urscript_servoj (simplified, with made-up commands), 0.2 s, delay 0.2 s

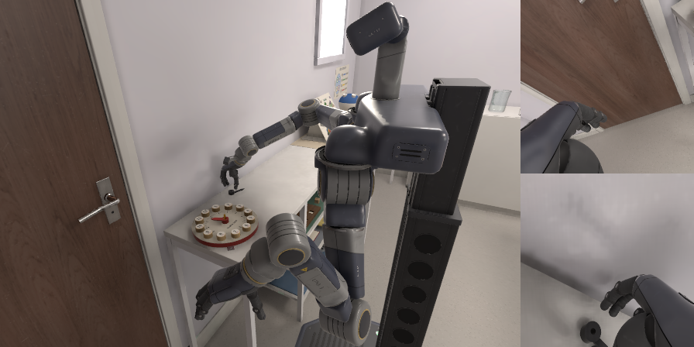R joints 33 89 -111 75 56 -54 76, 636 -208 846, 0 0 -100, 96 -28 0, 45, tips 15 17 124, 24 77 125, 6 77 126, -10 40 66, -22 39 59. L joints 107 23 -36 131 51 -115 -23, 252 426 931, 0 0 -100, -98 -20 0, 96, tips 15 12 123, 21 -106 124, 4 -106 125, -13 -107 122, -28 -104 102. Torso joints 537. Base. Camera 11 767 1430, 40 -82 -42, -91 -42 -4
right: servoj([0.5762, 1.5554, -1.9344, 1.3008, 0.9824, -0.9473, 1.3208])
right: rq_move(135)
right: set_thumb([0.015, 0.017, 0.124])
right: set_index([0.024, 0.077, 0.125])
right: set_middle([0.006, 0.077, 0.126])
right: set_ring([-0.010, 0.040, 0.066])
right: set_little([-0.022, 0.039, 0.059])
left: servoj([1.8754, 0.4065, -0.6231, 2.2796, 0.8899, -2.0041, -0.4005])
left: rq_move(0)
left: set_thumb([0.015, 0.012, 0.123])
left: set_index([0.021, -0.106, 0.124])
left: set_middle([0.004, -0.106, 0.125])
left: set_ring([-0.013, -0.107, 0.122])
left: set_little([-0.028, -0.104, 0.102])
set_torso([0.537])
set_base([0.000, 0.000, 0.0000])

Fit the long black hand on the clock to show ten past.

right: servoj([0.5731, 1.5453, -1.9423, 1.2944, 0.9724, -0.9379, 1.3262])
right: rq_move(151)
right: set_thumb([0.015, 0.023, 0.124])
right: set_index([0.024, 0.072, 0.125])
right: set_middle([0.006, 0.071, 0.126])
right: set_ring([-0.010, 0.040, 0.065])
right: set_little([-0.021, 0.039, 0.059])
left: servoj([1.8727, 0.4127, -0.6216, 2.2800, 0.8942, -2.0062, -0.3936])
set_torso([0.536])
set_base([0.000, 0.000, 0.0002])
